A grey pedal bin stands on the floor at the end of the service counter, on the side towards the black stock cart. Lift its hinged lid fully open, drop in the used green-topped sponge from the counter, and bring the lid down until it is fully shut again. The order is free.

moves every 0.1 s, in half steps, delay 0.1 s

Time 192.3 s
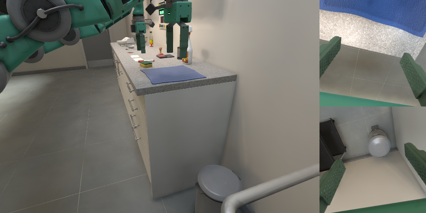C527 R513526397500600500469500595104e439495348 L472538497500600500531500405104e396508453

hold
R500500500500492500500 L498502509500506503500
R500500500500480500500e500502500 L497504525502514504500
R500500500500460500500e503510502 L496504542502522507500
R500500500500438500500e506514505 L494506555503530510500
R500500500500422500500 L494506562504534511500e524490528
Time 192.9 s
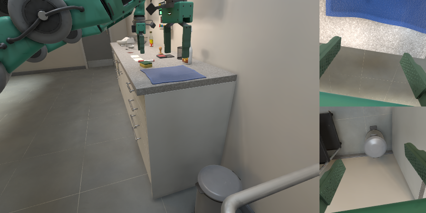C527 R513526396500600500450500587104e439496348 L471538503496600501520502402104e397506455

R500500500500412500500e502504501 L494508562504536511500e523492527
R500500500500408500500 L495508561504536511500e521492525
R500500500500408500500e502502501 L495506561504536511500e519490524
R500500500500408500500 L494506562504536511500e521498525
R500502500500408500500e500500500 L495508561504536511500e516500522
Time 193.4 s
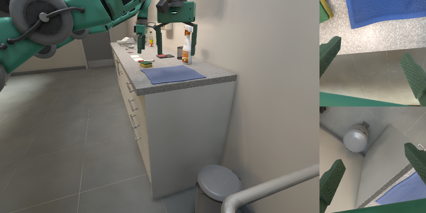C527 R513526397500600500403500524104e439496348 L470540519487599507487506401104e402503462

R500498500500408500500e500500500 L495506561506536512500e515496521
R500500500500408500500e503504502 L495508561506536512500e516500522
R500500500500408500500e502502501 L495506561504536511500e515506523
R500500500500406500500 L496506562504536511500
R500498500500406500500 L496504562504536511500
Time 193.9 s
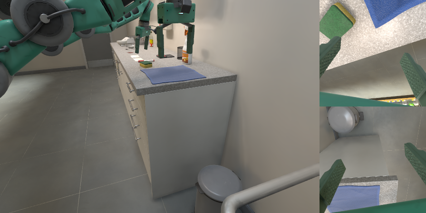C527 R513526397500600500417500445104e440497348 L468542535481597516455506411104e407503468

R501498498500408500500 L495506564504536511500
R500502500500408500500 L495508564504538511500
R500500500500408500500 L495508564506536509500e507510520
R500500500500412500500 L496506562506534509500
R500500500500416500500 L499506559506534509500
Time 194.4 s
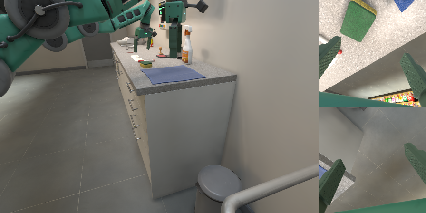C527 R513526396500600500485500401104e439494348 L467544552478594526428503431104e410502474

R500502500500432500500 L499504549504528508500
R500500500500452500500 L498504536502518507500
R500500500500472500500 L499502522502510504500
R500500500500488500500
hold
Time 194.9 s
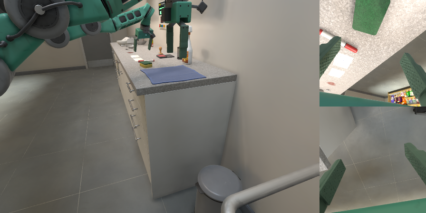C527 R513526397500600500531500405104e439493348 L467545561478592532416499445104e411501478

R500500500
hold
L502502501498500499496
L504516501494502495500
L509534504487504490490
L511550508480504487500
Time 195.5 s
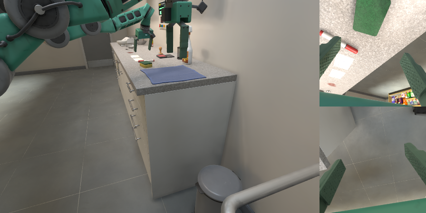C527 R513526397500600500531500405104e439493348 L467546561480593531416500445104e411501479

L513560510476504485485
L514568508475506484500
Re499500502 L513572502475504484493e496512532
L510568500476502485500
L507562500481502486500
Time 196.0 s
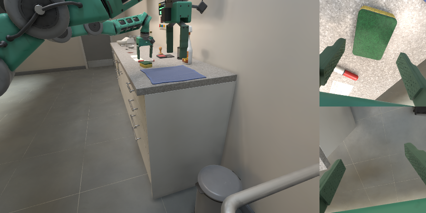C527 R513526397500600500531500405104e439494348 L470562563493599512414500449088e410502487

L506546499487502490500
L502534497492500494500
hold
hold
L502500501
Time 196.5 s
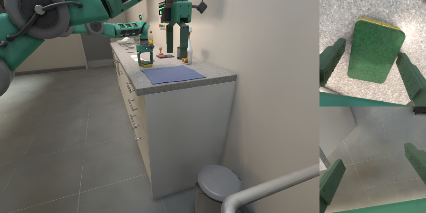C527 R513526397500600500531500405104e439494348 L471573563500600500414500450088e410501491

L500502500500500500460
L500500500500500500460
L500500500500500500460
hold
L500500500
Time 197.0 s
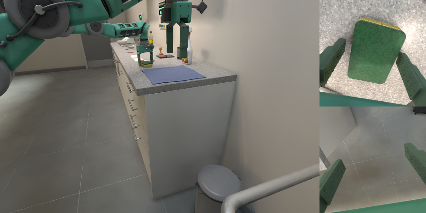C527 R513526397500600500531500405104e439493348 L472573563500600501414501450088e410501491

L498500499500500500465
hold
L500500500
hold
hold
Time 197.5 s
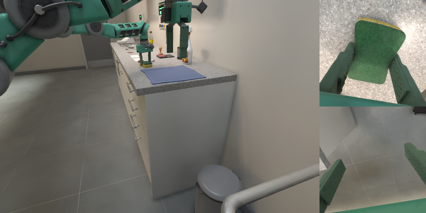C527 R513526397500600500531500405104e439493348 L471573563500600501414501450052e410502491

hold
hold
R496508499501500496500 L500476490498496499497
R492516497503500492500e482538491 L499452474498490496500
R486526495503500490500e478560489 L494434454499482494500e489524484
R483528493504500488500e486542495 L490432433498474493500e473544453
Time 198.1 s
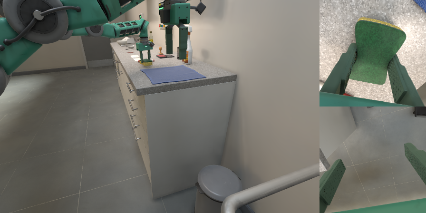C527 R513527396503600501531500405104e437497347 L472568561502600500415502447049e408504489

R479534495503500485500e482524491 L490436416497470490500e467558443
R478536493506500482500 L486456401496468492500
R474542491508500479500 L485474392496466492500
R474542491507500480500 L486486390496466492500
R476540492506500482500 L486496391494466491500
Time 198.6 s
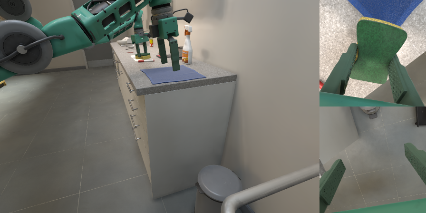C527 R507536395517598506531500405104e426512341 L469554539510600500433507426049e400518474

R478538493506500482500 L489498390494466491500
R476540492506500482500 L488500389494466491500
R476540492506500482500 L486500388496466492500
R478540493506500482500 L486500390496466492500
R478538493505500479500 L486500390496466492500
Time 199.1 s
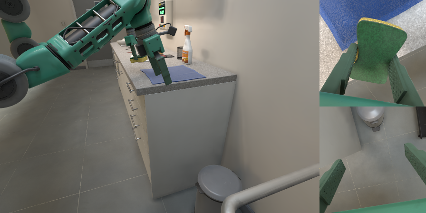C527 R501547393532594511531500405104e413526333 L466553510518598502458509410049e389533456

R476538492505500479500 L486500390494466491500
R476536492506500482500 L486502390494466491500
R478534493506500485500 L486502390494466491500
R482530494505500486500 L488500392496466492500e450526453
R485526497504500488500 L487500396496468492500
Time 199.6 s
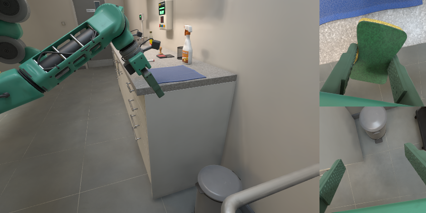C527 R495556391547587516531500405104e399535322 L462552482526596505488508401049e377543441

R488520496503500490500 L489500407496472492500
R492514497503498492500 L491498431498480493500
R494510498502498494500 L494500454498488496500
Re508554509 L497502478498494499500
Re514552515
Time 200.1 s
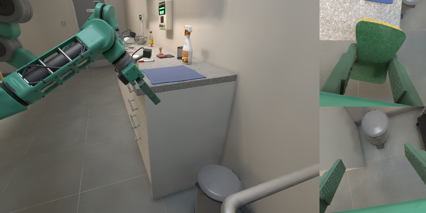C527 R492561390554582518532500405104e392539316 L460552461531595510511507401049e367548434

hold
hold
hold
B502499500
B509495500
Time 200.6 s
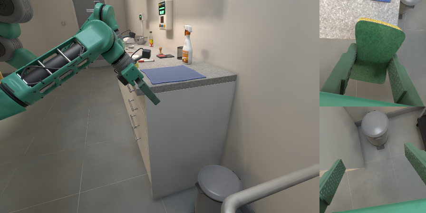C527 R492561390555582518532500405104e392539316 L460552460530595509512506401049e367548434

B518490500
B528485500
B537481500
B544477500
B549474500
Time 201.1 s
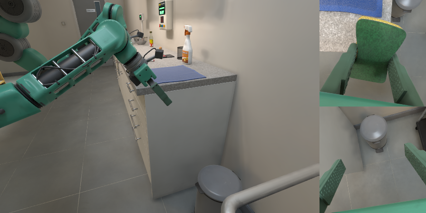C527 R505561387555582518532500405104e405539314 L472552458530595509511506401049e380548432

B554472500
B558470501
B559469501
B558469500
B557470500
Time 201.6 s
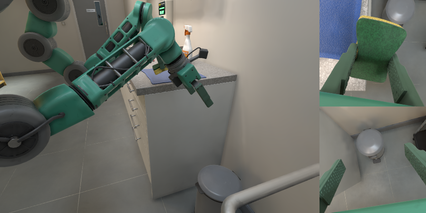C527 R538561382555581518532500405104e438539308 L506552453531595509512506401049e413548426

B553472500
B549475500
B542478500
B535482500
B526486500
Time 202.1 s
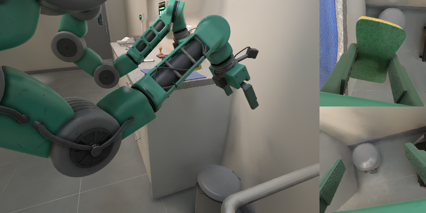C527 R570561377555582518532500405104e470539303 L537552448530595509512506401049e444548421

B517491500
B508496500
hold
hold
hold
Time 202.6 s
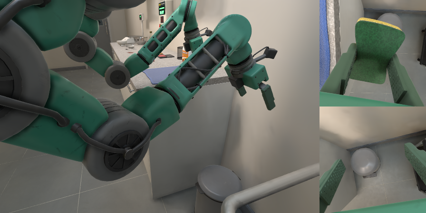C527 R579561375555582518532500405104e479539302 L546552446530595509512506401049e454548420

hold
hold
R500504500 L500504500
R500510500e500510500 L500510500e500510500
R500520500e500522500 L500520500e500520500
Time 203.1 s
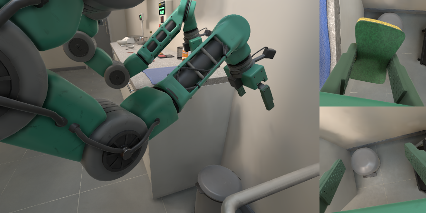C527 R579561376555582518532500405104e479539302 L546552446530595509512506401049e453548420

R500530500e500532500 L500528500e500530500
R500538500e500536500 L500536500e500538500
R500544500e498540499 L500544500e498544499
R500552500e498544499 L500552500e496548499
R500554500e498548499 L500554500e496550499
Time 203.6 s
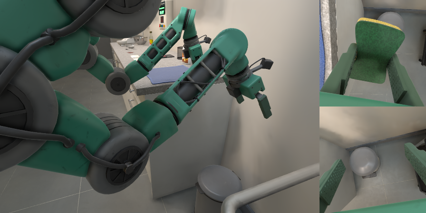C527 R579570376555582518532500405104e479547302 L546561446530595509512506401049e453556420

R498550499e498548499 L500550500e498548499
R500544500e500546500 L500544500e500546500
R500542500e502546501 L500542500e502544501
R500544500e502546501 L500544500e502544501
R500544500e500544500 L500544500e500544500
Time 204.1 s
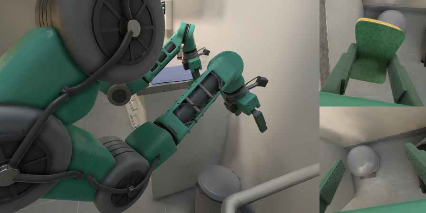C527 R579583375555582518532500405104e478559301 L546574446530595509512506401049e453569419

R500546500e500544500 L500546500e500546500
R500546500e500544500 L500546500e500546500
R500544500e500546500 L500544500e500546500
R500544500e500546500 L500544500e500544500
R500544500e500546500 L500546500e500546500
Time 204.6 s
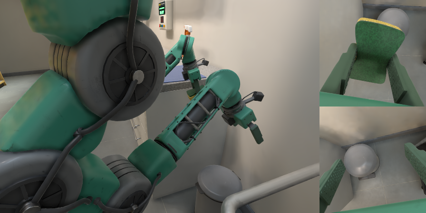C527 R579595375555582518532500405104e478571301 L546585446530595509512506401049e453581419

R500548500e500546500 L500548500e500546500
R500546500e500544500 L500544500e500546500
R500546500e500546500 L500544500e500544500
R500544500e500546500 L500544500e500544500
R500542500e500544500 L500544500e500544500
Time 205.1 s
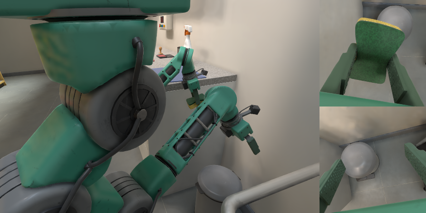C527 R579607375555582518532500405104e478583301 L546597446530595509512506401049e453593419

R500540500e502542501 L500542500e500544500
R500544500e500544500 L500542500e500544500
R500544500e500544500 L500542500e500544500
R500544500e500544500 L500544500e500544500
R500542500e500544500 L500544500e500544500
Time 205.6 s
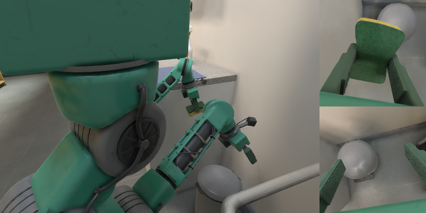C527 R579618375555582518532500405104e478594301 L546609446530595509512506401049e453604419

R500544500e500544500 L500544500e500544500
R500538500e502542501 L500538500e502540501
R500530500e502538501 L500530500e504536501
R500520500e502530501 L500522500e504526501
R500512500e502516501 L500512500e502514501
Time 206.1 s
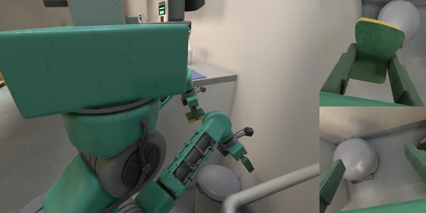C527 R579628375555582518532500405104e479605302 L546619446530595509512506401049e453615420

hold
L500502500
hold
hold
R500502500
R499504502
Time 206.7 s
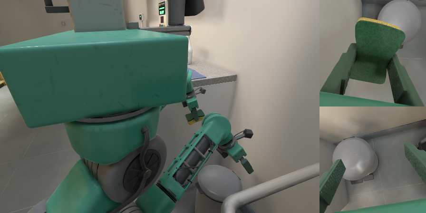C527 R579630375555582518532500405104e479607302 L546621446530595509512506401049e453617420

R488518509501500498500e495514494
R476536519502500494500e489526484 Le502502501
R460558530503500490500
R450570540504500488500
R446580542504500488500
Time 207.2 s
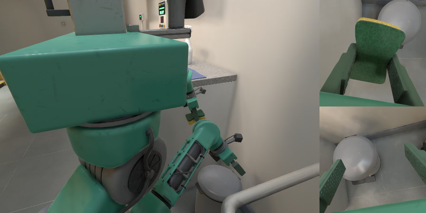C527 R573638380559578519532500405104e477611299 L546621446530595509512506401049e454617420

R448580544504500488500
R448582544504500488500
R448582544507500488500
R449584542507500488500
R450586538504500488500
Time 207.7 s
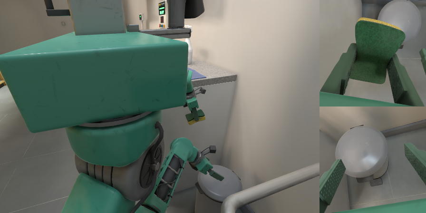C527 R559660391567570522531500405104e476616292 L546621446530595510512506401049e454617420

R453588537504500488500
R457590535506498489500
R461594533504498491500
R463594530504500491500
R465590527503500492500
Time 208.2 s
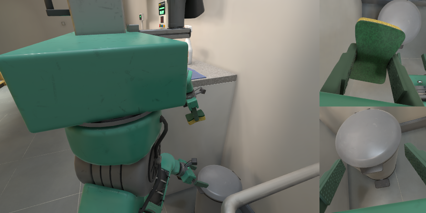C527 R547683400574562524531500405104e480622294 L546621446530595510512506401049e454617420

R471584523503500492500
R480564517502500494500e508504533
R486544509e505500524
R492522504
R497510500500500500500
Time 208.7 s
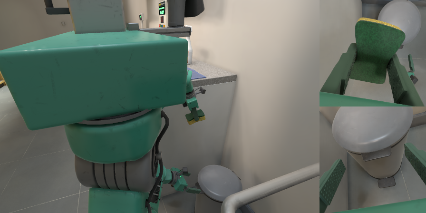C527 R541700405578558525531500405104e482625303 L546621446530595510512506401049e453617420

hold
hold
R513522502500498500495
R526544505500498500492
R540558507
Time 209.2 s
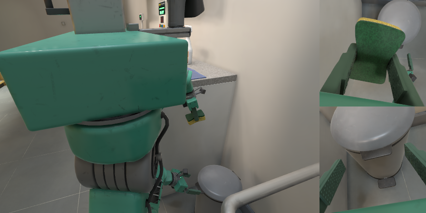C527 R543704405578557526532500405104e482625304 L546621446530595509512506401049e453617420

R545554513
R539542511
R530526510
R515512504
R503506500
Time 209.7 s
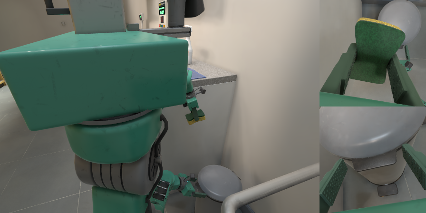C527 R552714408578557526532500405096e484627313 L546621446530595510512506401049e453617420

hold
R500500500502500501460
R502500501502500501460
R500500500500500500460
hold
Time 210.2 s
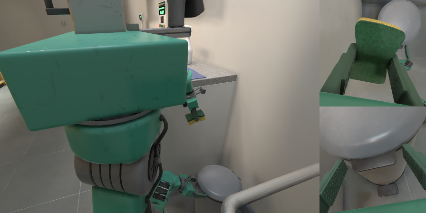C527 R553715408577558526532501405094e485627314 L546621446530595509512506401049e453617420

R500500500500500500460
R500500500500500500460
R500498500500500500460
R500498500500500500490
R500498500500500500490
